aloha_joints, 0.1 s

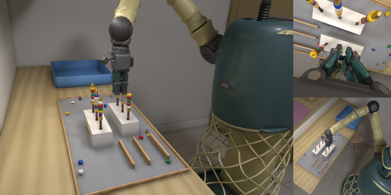R joints 144 24 33 114 -47 -55 56, 660 -125 168, 0 0 -100, -11 -99 0, 14. Torso joints 539. Camera 1023 678 499, -48 -79 -38, -87 50 6
[2.511, 0.424, 0.579, 1.982, -0.827, -0.955, 0.976, 0.13, 0.539]

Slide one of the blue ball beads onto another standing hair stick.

[2.489, 0.417, 0.569, 1.995, -0.849, -0.921, 0.992, 0.00, 0.538]
